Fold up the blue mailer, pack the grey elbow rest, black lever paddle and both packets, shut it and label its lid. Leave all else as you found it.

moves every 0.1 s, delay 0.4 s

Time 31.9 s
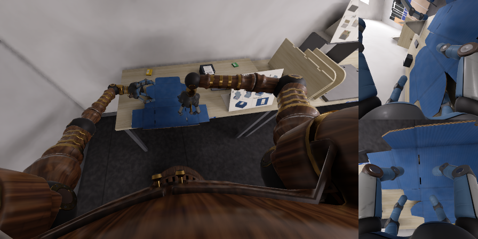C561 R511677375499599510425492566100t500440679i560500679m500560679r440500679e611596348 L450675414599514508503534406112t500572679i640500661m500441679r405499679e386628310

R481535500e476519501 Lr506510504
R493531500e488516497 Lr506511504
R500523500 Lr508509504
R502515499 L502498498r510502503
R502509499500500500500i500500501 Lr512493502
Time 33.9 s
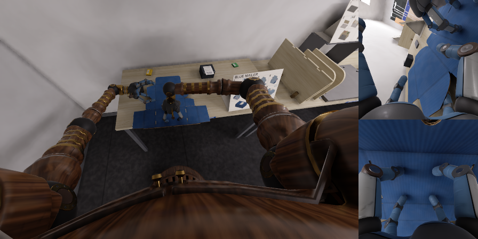C560 R487697374500600501420499560100t500440679i559500679m500559679r440500679e588607354 L450675414599513508503534406112t500572679i640500661m500441679r400508679e386628311

Lr494489496
Lr494492496
R502509499t500500499 Lr494499496
Lr498508498
Lr503511500
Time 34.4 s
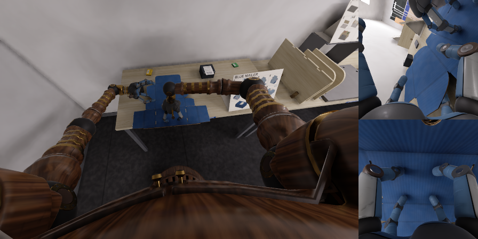C560 R487697374500600500420500560100t500441679i560500679m500560679r440500679e588607354 L450675414599513508503534406112t500572679i640500661m500441679r404496680e386628311

Rr502500501 Lr509511504
Ri501499502 Lr507512504
Rm500499500 L506497490505502501500
L512493479512504501500r506502504
Rr501501501 L512492470515505502500r509492504e483513474
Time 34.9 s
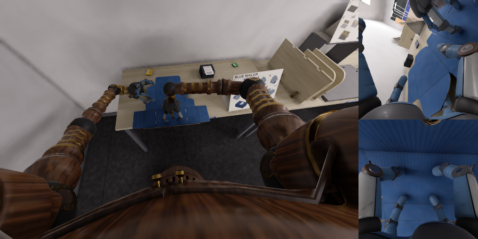C560 R487697374499600500420499560101t500441678i560500679m500561679r440500678e588607354 L450675414599513508503534406112t500572679i640500661m500441679r398500676e386628311

L508493466516504503500r512488504e481513469
Rm500499500r501502501 L506496466517503503500r513488502e484514468
Ri501500502 L506498469517503504500r509489500
L506500471516504505500r504496499
L505501473515505506500r500506498
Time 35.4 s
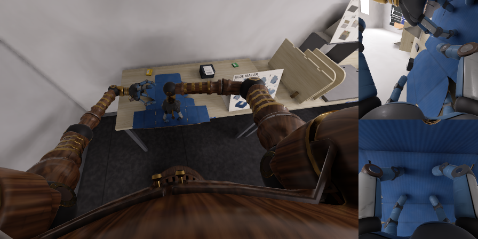C560 R487697374499600501420499560101t500441678i560499679m500561679r440499679e589607353 L453673405599515506497550414112t500572679i640500661m500441679r400503680e378634298

Ri502500502 L505503476514505507500r500512498
L504504478514504507500r501512499e493505482
L504505479514504508500r505511501e492503483
L503505481514504509500r510512504e493502484
Rr501502501 L502506482514504509500r508510504e493501486
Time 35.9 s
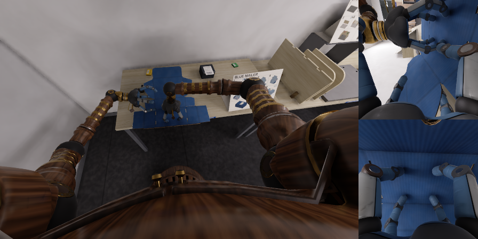C560 R487697374499600501420499560100t500441678i560500679m500560679r440500679e588607354 L456673389597523506486574435112t500572679i640500661m500441679r401493678e373641282

L501507483513505509500r508504504
L500507485513505510500r512496504
L500507486513506510500r516488504
L500508486512506510500r517488504
Ri502500502 L500509487512506510500r515488502
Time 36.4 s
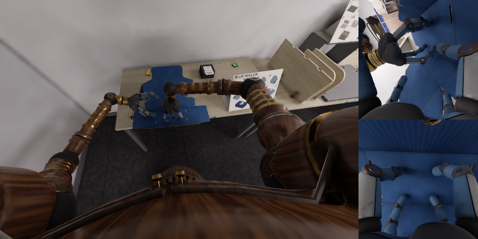C560 R487697374499600501420499560100t500441678i560500679m500560679r440500679e588607354 L457676380593535507471585457112t500572679i640500661m500441679r398507677e370642273

Ri502501501 L500509489513507510500r511488501e492494496
L500510490513508510500r507490500
L500511494509506508500r502492499
L501512499r498499498
L501511501t500509501r495505498
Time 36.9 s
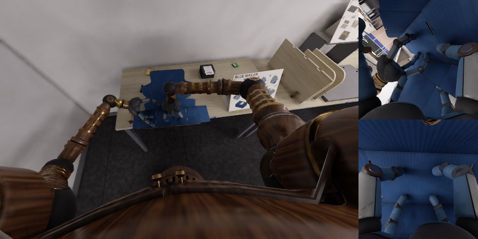C560 R488697374499600501420499560100t500441678i560499679m500560679r440499679e589607354 L456681373586550510453586482112t500572679i640500661m500441679r405500680e367642266

Lt500518501r494512498
Rr501502500 Lt500527501r496511499
Ri502500502 Lt500532500r500512501
Lt500532500r506507504
hold
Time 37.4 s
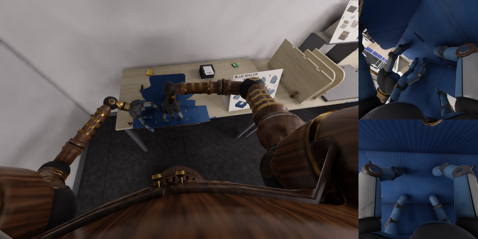C560 R487697374500600501420499560100t500441678i560500678m500560679r440500679e588607355 L455686371581557511443582496102t500562677i640500661m500441679r402494678e365641265

Rt500499501 Lt500508501r507491502
Lt500509500i491500506r509488502
Rr501501501 L501508501500501499500t500514500i486500510
Ri502499502 Lt500523500i484500510
Lt500529500i484501509
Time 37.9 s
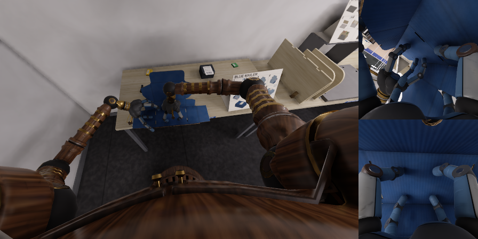C560 R487697375499600501420499560100t500441678i560501678m500560679r440501679e588607355 L455685371581558511442581496105t500565678i640500661m500441679r397508678e364641266

Li484502509
Lt500528499i484502508
Li483503507
Li483503507
hold
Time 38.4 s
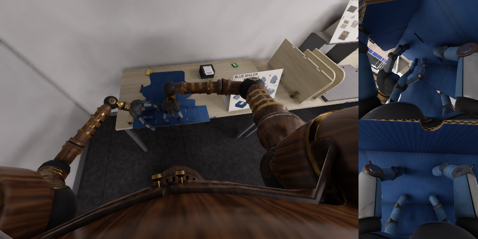C560 R487697374500600501420499560100t500440679i560500679m500560679r440500679e588607355 L455686371581558510443582496103t500563676i628499668m500441679r399501678e364641266

hold
Rr501501500 Lt500506504i487499504
Lt500507506i485499505
Lt500507506i487499503
Lt500514505i489501502
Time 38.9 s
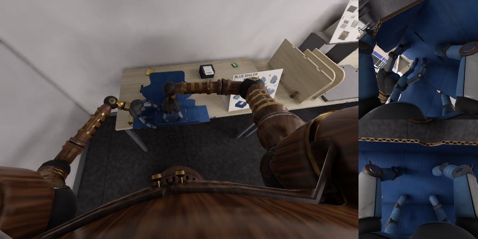C560 R487697374500600501420499560100t500440679i560500679m500560679r440500679e588607355 L455685371582557510443582495105t500565674i611501676m500441679r399501678e364641266

Lt500523503i493503500
Lt500531500i496504499
Li498504499
Lt500529499i498503498
hold
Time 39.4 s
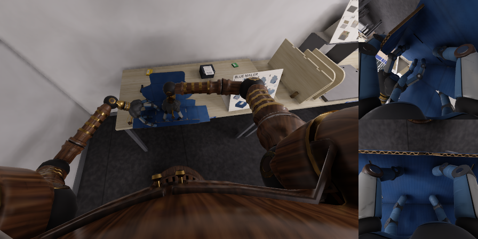C560 R487697374500600500420499560100t500440679i560500679m500559679r440500679e588607354 L455686371580559510442581496100t500560679i597499680m500441679r400498679e364640266

Rt500499500
Rm500501500
hold
Ri503499502r501501501
hold
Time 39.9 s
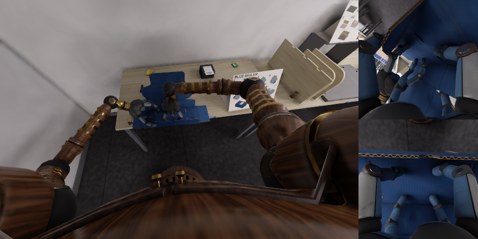C560 R487697374500600500420499560100t500440679i560500679m500560679r440500679e588607355 L455686371581558511442581495103t500563677i597503677m500441679r401501679e364641266

hold
R502486498m500499500
R503464498e506481506
R507450499502499501500i499500500e514474506
R516451498502498503500t500501500i497501499r499499500e525475501
R532464496503497506500i497501498r499499499
R547478495505495508500
R553485495506494509500e570493465
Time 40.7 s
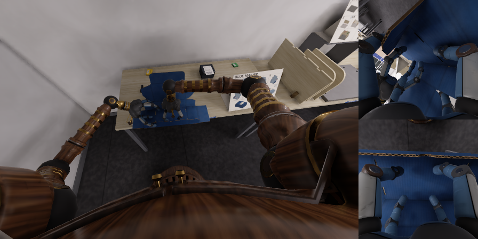C560 R488690374500600501420499560101t500440679i563499681m500560679r441501680e589603355 L455686371581558510442581495103t500563677i597503677m500441679r401500679e364641265

R552488495505494510500e568486461
R550490496505493510500e563486456
R548492497505492510500
R541496500504490510500
R533501504503487510500
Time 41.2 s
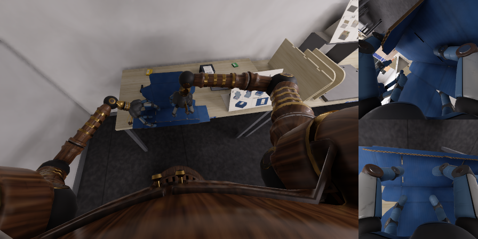C560 R505672372487599509417484553100t500440679i559500679m500559679r440500679e616595346 L455685371581558511442581495103t500563677i597503677m500441679r401501679e364641265

R524506507502485511500
R519509508502485510500
R516509508502485510500
R515509508502484510500
R516509508502484510500
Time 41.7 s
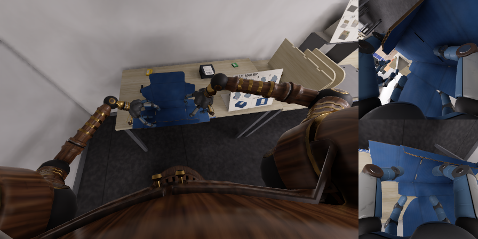C560 R529669373464592513414462533099t500440679i559500679m500559679r440500679e648592316 L454685371581558511442581495103t500563677i597503677m500441679r401501679e364641265

R516509508502485510500
R514515507502486509500
R512524507502487508500
R508520504501491505500e493518498
R503508501e497505501
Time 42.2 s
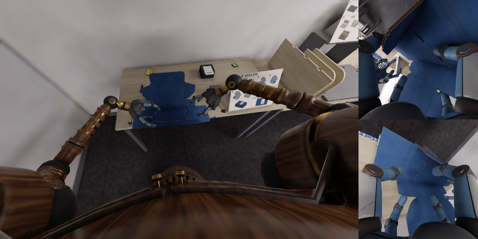C560 R537674376446584503416446508099t500440679i559500679m500559679r440500679e652597306 L455686371581558511442581495103t500563677i597503677m500441679r401501679e364641265

R500501499e499499502
R499500499501500500500e500499501
Re500500501
hold
Ri508500500m500508500r493500500
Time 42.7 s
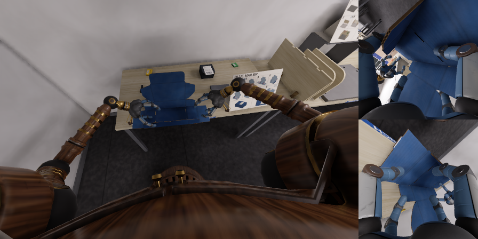C560 R542682379436577494424436492099t500440679i559500679m500559679r440500679e650606303 L454686371581558511442581495103t500563677i597503677m500441679r401501679e363641265

Ri517500501m500516501r483500501
Ri517500501m500516501r483500501
Ri516500500m500514500r484500500
Ri513500500r487500500
Ri510500500m500504499r490500500
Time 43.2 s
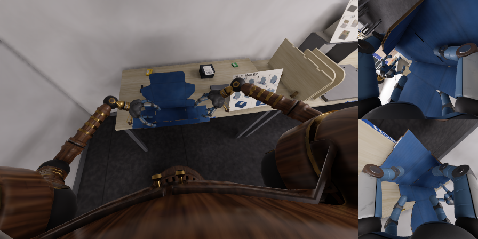C560 R542682379436577495424436491101t500440679i561500679m500560679r439500679e650606303 L454685371581558511442581495103t500563677i597503677m500441679r401501679e363641265

Ri507500500r493500500
Ri506500501r494500501
Ri506500501r494500501
Ri505500501r495500501
Ri506500500r494500500
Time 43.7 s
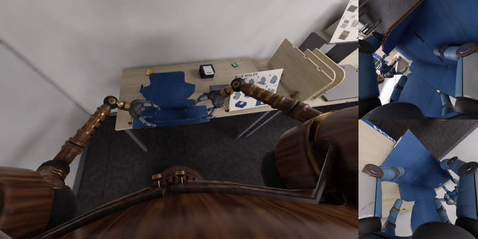C560 R542682379436577495424436491119t500441679i584500680m500579679r416500680e650606303 L454685371581558511442581495103t500563677i597503677m500441679r401501679e364641265

Ri506500500r494500500
Ri506500500r494500500
Ri506500500r494500500
Ri506500499r494500499
Ri506500499r494500499
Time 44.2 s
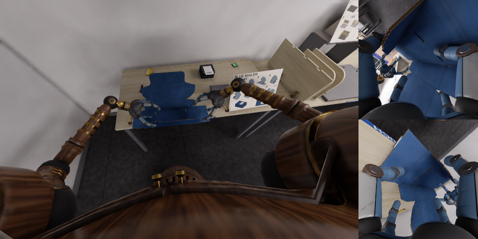C560 R542682379436577495424436491119t500441679i594500681m500579679r406500681e650606303 L454685371581558511442581495103t500563677i597503677m500441679r401501679e364641265

Ri506500499r494500499
Ri505500499r494500499
Ri505500499r495500499
R489501498
R472504497
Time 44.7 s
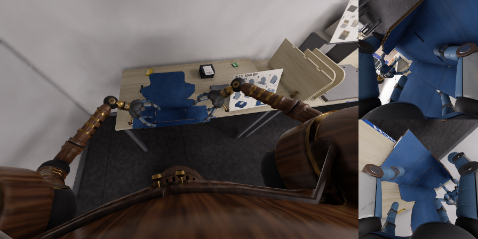C560 R542682379436577495424436491119t500441679i605500680m500579679r395500680e650606303 L454685371581558511442581495103t500563677i597503677m500441679r401501679e364641265

R463508497
R466510497e485506519
R478512498e489505513
R491513499
R498513499t500501500
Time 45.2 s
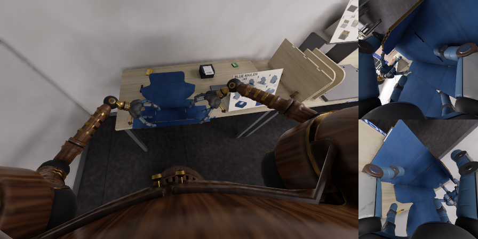C560 R534683379436577494424436491119t500441679i609500679m500579679r390500679e648608305 L454685371581558511442581495103t500563677i597503677m500441679r401501679e363641265

R500513499t500501499
R499511499t500501498
R498508499t500498498
R498505499499500501500t500494499
Rt500489502
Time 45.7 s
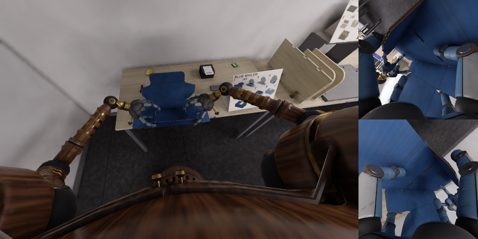C560 R527690378436577495424436491114t500446677i609500679m500579679r390500679e643611310 L454686371581558511442581495103t500563677i597503677m500441679r401501679e364641265

Rt500484505i498500500r503500501
Rt500480507i491500502r509500502
Rt500486506i483500505r517500505
Rt500490506i483500505r518500505
Rt500487506i482500504r518500504
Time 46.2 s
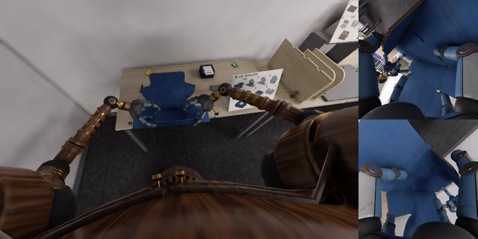C560 R527691378437578494423437491110t500450672i609500679m500579679r390500679e643612311 L455686371581558511442581495103t500563677i597503677m500441679r401501679e364641265

Rt500484506i482500503r518500503
Rt500478506i482500502r518500502
Rt500472505i482499502r518500502
Rt500466504i482499501r518500501 Lt500511500i497495503
Ri482499500r518499500 Lt500517500i494492504
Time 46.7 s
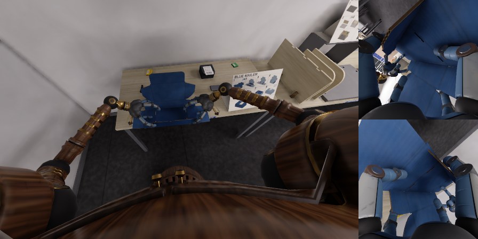C560 R527691379438578495423437491110t500450676i587500684m500579679r412500684e643611311 L454686371581558511442581495103t500563677i597503677m500441679r401501679e364641266

Lt500523500i494490504
Lt500531500i493493503
Li495498501
Lt500532500i498505499
hold
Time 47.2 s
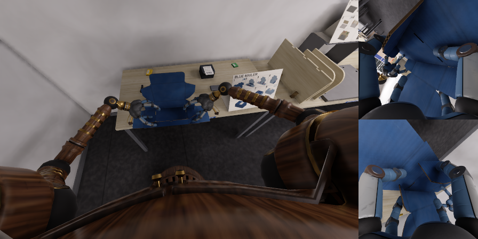C560 R527690379438578495422438491112t500448677i571499686m500579679r429500686e643611312 L455686372581558511442582496102t500562676i595498680m500441679r401499679e364641266

Rt500494501
Rt500499502i496501500m500497502r504501500
Rt500520505i491502502m500486507r509501502
Rt500544502i478504504m499470510r525503504
R497504498t500564488i471504504m499461509r530504504
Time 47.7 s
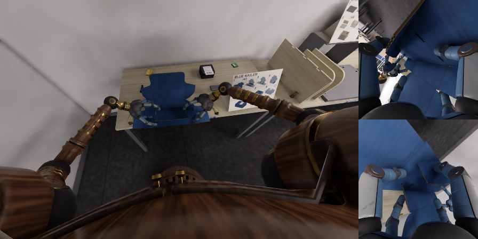C560 R527690379438578495422437491113t500447677i567498686m500579679r432499686e643611312 L455686372581557511443582496104t500564676i592498680m500441679r402501679e364641266

Rt500557480i472504502m499465504
Ri477503499m500480501r515502500
Rt500513491i482503498m500493500
Rt500506496i488503498m500493499r505502500
Rt500503498i487503498r506502499
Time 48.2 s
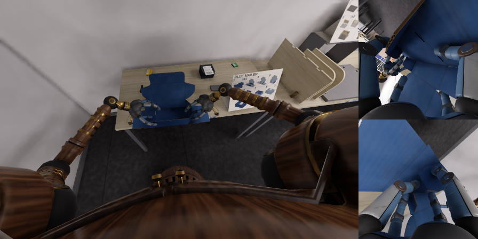C560 R527692378437577494423436492027t500504675i554503691m499551691r451502691e642612310 L455685371581558511443582495104t500564676i593498680m500441679r402501679e364641265

Ri489504498m500495499r508502499
Rt500504496i488504497r512501498
Rt500503497i492504498r512501498
Rt500503497i494503498r511501498
R498499499i495503498r509502498
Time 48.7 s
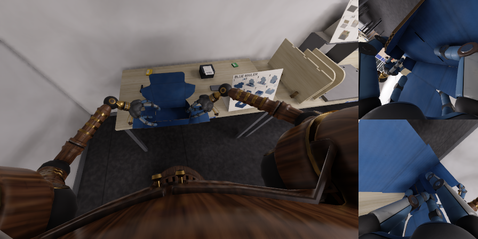C560 R527692378436577494424436491000t500527662i536503691m499535690r461503691e642613310 L455685371581558511443582495104t500564676i593498679m500441679r402501679e364641265

R490495497502503505500t500502498i496502499r511502496
R480491495505506510500i499502499r503502499
R472494495506508510500i501501500r498502500
R467499496505511508500t500501499m500495499r494502501e494521486 Lt500509503i500503500
R464502499504512506500i502502501m500496499r494501501 Lt500514504i500504499
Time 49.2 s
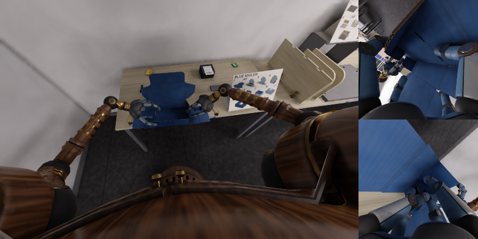C560 R526692378436576495424435491000t500527661i527506688m499536690r474503689e642613310 L455686371581558511443582495104t500564676i594498679m500441679r402501679e364641265

R464504501504512504500t500501499i503502501r495501501 Lt500516504i500505499
R464503502503512504500t500501499i505501501m500497499r495501501 Lt500522502i498504499
R466502503502511504500r495501501 Lt500529500i495503500
R477502503502508502500i505500501m500498500r495501501 Lt500530500i492500501
R492500501i504499501r496500501
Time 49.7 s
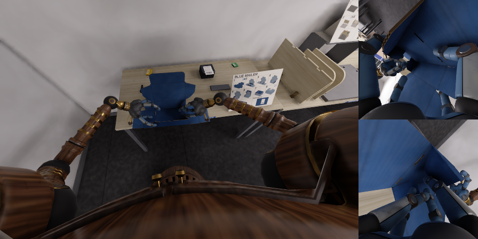C560 R509690377426566514433426498000t500527661i527507688m499535690r474504688e640623302 L454686371581558510442581495101t500562677i597501678m500441679r402499679e364641265

R511489496500498500500i503499501m500498500r497500501
R527476492500494499500t500501499i503499501m500497499r497499501
R538470492500493500500i502499501r496499501
R541471491499493501500t500504497
R542473492499494501500t500504496i500499500r499500500
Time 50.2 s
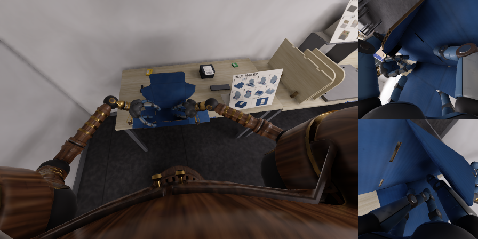C560 R499689378426562524437423504000t500526662i532507689m499536691r470505689e634633299 L455686371581558510442581496103t500563677i596503678m500441679r402500679e364641265

R542475493499495502500t500501498i501499500r501500500
R544477494498496502500t500502498i498500499m500498500
R545479494497495502500t500500499
R547484494496495503500t500505495
R548488495495495503500t500504497m500496499
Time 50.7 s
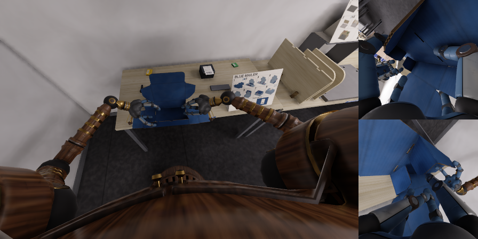C560 R521674374423562516437422497000t500528660i534505690m499536690r467504690e650616292 L455686371581558510442581496103t500563677i594503678m500441679r402500679e364641265

R549491496495495503500t500506495e508493484
R548493496495495502500t500503497e507491489
R533496497496496502500t500501499m500497499e503495495
R512498499498498501500m500498499e500499501
R501499500t500500499
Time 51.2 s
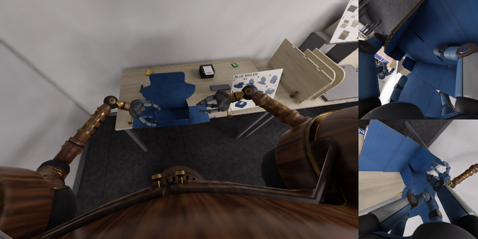C560 R544666371420559507441420498000t500528660i532506689m499536690r468504690e655613280 L454685371581558510442581496103t500563677i594503678m500441679r402501679e363640266

Rt500501498
Rt500501499
Rt500489509i508499501m500507501r492499501
Rt500454526i532498502m500530501r468498501
Rt500417530i553496498m501553497r445497497
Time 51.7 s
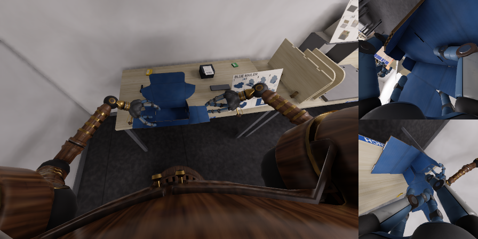C560 R555665370418558501442418499000t500528660i532506689m499536690r468504690e657611276 L454686371581558510442581496103t500563677i594503678m500441679r402501679e363641266

Rt500391514i561496492m501562490r436497490
Rt500413497i551497488m501549488r452498489
Rr470499490
Rt500475491i515499494
hold
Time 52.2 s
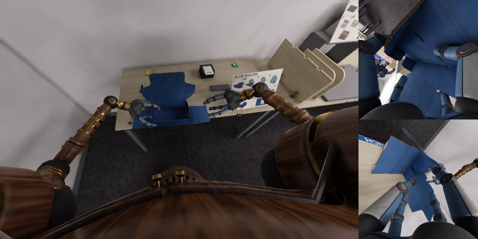C560 R555665370418558501442418499115t500447691i578502689m500582688r420501689e657610277 L454686371581558510442581496103t500563677i594503678m500441679r402501679e363641266

R499500499t500495497i500499499m500500499r500500499
R498505493500500501500t500505499i494500500m500493500r507500500
R496511486500500503500t500512500i489500500m500489500r512500500
R495514482500500504500t500512500i490500500m500489500r511500500
R494515481500499504500t500508499i490500499m500489499r511500499
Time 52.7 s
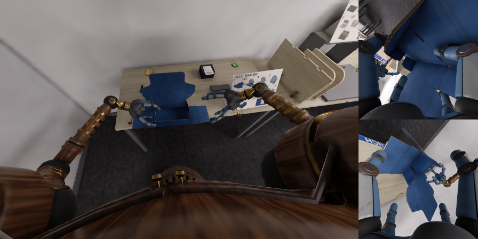C560 R555665370418558501442418499196t500391680i609500679m500609679r391500679e657610277 L454686371581558510442581496103t500563677i594503678m500441679r402501679e363641266

R495515481500499504500t500505499i490500499m500489499r511500499e495513484
R495516482500500504500t500504500i490500500m500489500r511500500e494513485
R495518485500500503500t500506500i489500500m500488500r512500500e493514487
R494520488500499503500t500507500i488500500m500487500r513500500e492514491
R495521491t500508500i489500500m500488500r512500500
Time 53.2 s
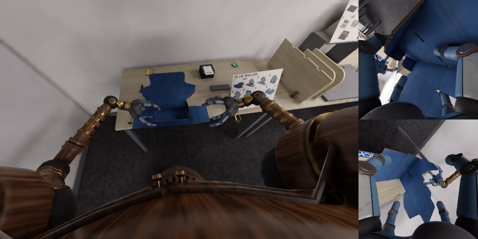C560 R552672362415552500448415498169t500405679i594500679m500594679r407500679e655617269 L454686371581558510442581496103t500563677i594503678m500441679r402501679e363641266

R495522495500500501500t500509500i489500500m500489500r511500500
R496523499t500509500i495500500m500495500r505500500
R495522501t500509500i495500500m500496500r504500500
R496518504t500509500i496500500
R496513508t500499500m500496500r504500500e496504513
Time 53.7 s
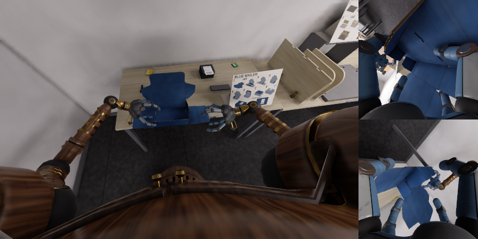C560 R550684356412547500453412498138t500417679i576500679m500574679r426500679e650626262 L454686371581558510442581496103t500563677i594503678m500441679r402501679e364641266

R498507511t500509500i482500498m500482498r517500498
R498502511t500503500i499500500m500499500r500499500
R498499511t500509499i491500499m500492499r508500499
R498499511t500500499i508500501m500509501r491500501
R499499507t500499500
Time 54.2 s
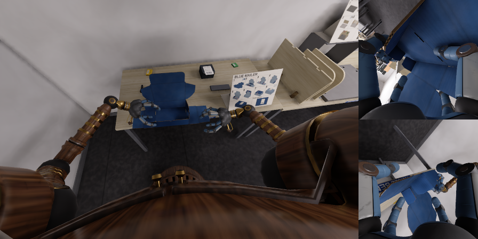C560 R548693359412547500453412498121t500426679i568500679m500566678r434500678e647630266 L455686371581558510442581496103t500563677i594503678m500441679r402501679e364641266

R499499502
R500499500500500500500r497500500
hold
R500498499
R499483499
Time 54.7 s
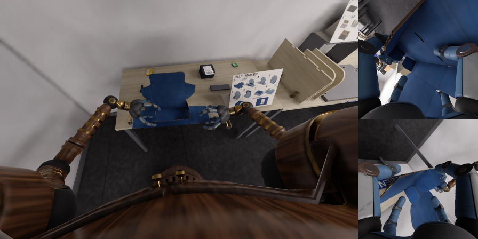C560 R547692363412547500453412498119t500430679i569500679m500569679r431500679e646631270 L455686371581558510442581496103t500563677i594503678m500441679r402501679e363641266

R499463500500500499500e513482502
R493453501500500497500e518473509
R485453501500500494500
R476456501500500493500t500501500
R470459501500500493500e510469530
R464465501500500493500t500502500e507469537 Lt500511501i498495502
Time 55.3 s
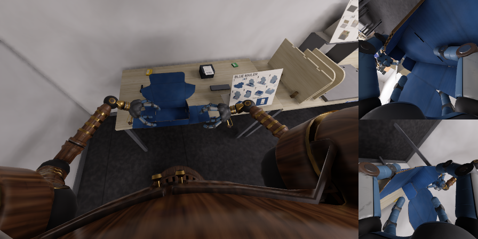C560 R547684364412548500452412499120t500430679i570500679m500570679r430500679e648627270 L454686371581558510442581496103t500563677i594503678m500441679r402501679e363641266

R460470500501500493500t500503500e501471542 Lt500517500i496492503
R456475500501500493500e495475546 Lt500523500i495490503
R454480500501500493500e489476550 Lt500531500i493493503
R452488499500500494500e483479553 Lt500531500i492497502
R452494499500500494500t500502500e477484553 Lt500531500i492503501
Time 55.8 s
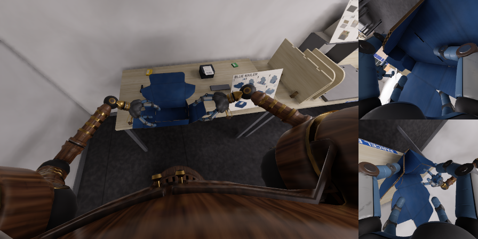C560 R534662365420560500440420499121t500429679i570500679m500570679r430500679e656609284 L454686371581558510442581496103t500563677i596502678m500441679r402500679e363641266

R467497499501500496500
R487499499
hold
hold
hold
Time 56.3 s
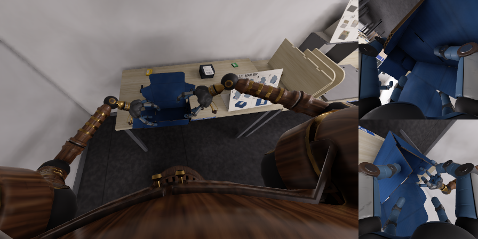C560 R507653364429571499429429498120t500431679i570500679m500570679r430500679e647595315 L455686371581558510442582496104t500564676i593496681m500441679r401501679e364641265

hold
hold
R499500500
hold
Rt500500499
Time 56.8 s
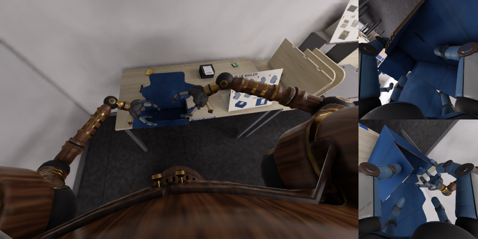C560 R506653364430571500429430498119t500431679i570500679m500570679r430500679e647596315 L455685371581558511442582495104t500564676i592497680m500441679r401501679e364641265

Rt500500499
Rt500499500
Rt500500501
R507499500498502500500i496500500m500496500r504500500
R527497503494505502500i490500500m500490500r510500500
R544495505492508504500i488500500m500488500r512500500e521503462
R551495505491510505500i488500500m500488500r512500500e522503456
R550496506490510505500i487500500m500488500r512500500e518504459
